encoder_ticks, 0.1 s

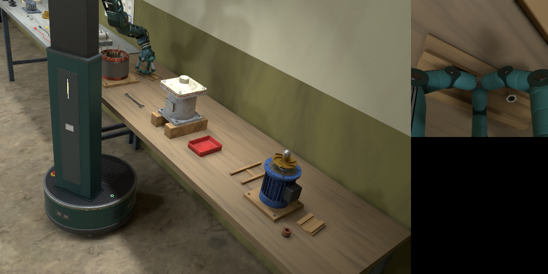R joints 1 22 47 -39 -84 -65, 454 -78 15, 0 0 -100, 28 96 0, 8, tips 0 -13 136, 10 6 136, -10 6 136. Torso joints 799. Base. Camera -1611 -1150 986, 82 25 -51, 37 -92 13
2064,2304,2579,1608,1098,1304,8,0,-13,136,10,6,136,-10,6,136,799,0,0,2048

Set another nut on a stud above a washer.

2064,2305,2576,1608,1100,1305,0,0,-11,134,5,3,132,-5,3,132,799,0,0,2048
